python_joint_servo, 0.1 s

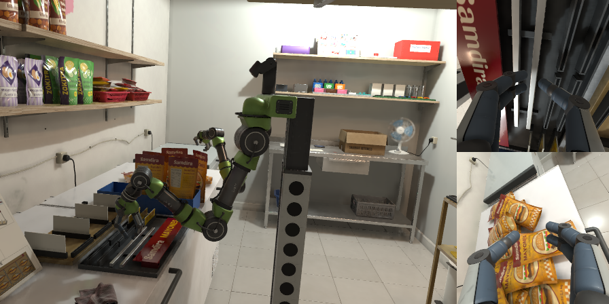R joints 49 20 127 12 -69 131, 451 -681 1104, 25 -74 -63, -90 6 -42, 42, tips 0 -30 146, 12 29 147, -12 29 147. L joints 18 15 116 10 -99 166, 520 349 900, -13 0 -99, 99 0 -13, 17, tips 0 18 145, 12 -17 146, -12 -17 146. Torso joints 548. Base. Camera 14 1624 1477, 11 -98 -17, -99 -12 6
right.servo_j([0.864, 0.348, 2.213, 0.212, -1.213, 2.295])
right.gripper.move(0.042)
right.move_thumb(0.000, -0.030, 0.146)
right.move_index(0.012, 0.029, 0.147)
right.move_middle(-0.012, 0.029, 0.147)
left.servo_j([0.316, 0.256, 2.024, 0.172, -1.729, 2.903])
left.gripper.move(0.017)
left.move_thumb(0.000, 0.018, 0.145)
left.move_index(0.012, -0.017, 0.146)
left.move_middle(-0.012, -0.017, 0.146)
torso.move(0.548)
base.move(0.000, 0.000, 0.000)

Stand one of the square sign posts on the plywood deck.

right.move_middle(-0.012, 0.029, 0.146)
left.servo_j([0.318, 0.211, 1.993, 0.173, -1.642, 2.888])
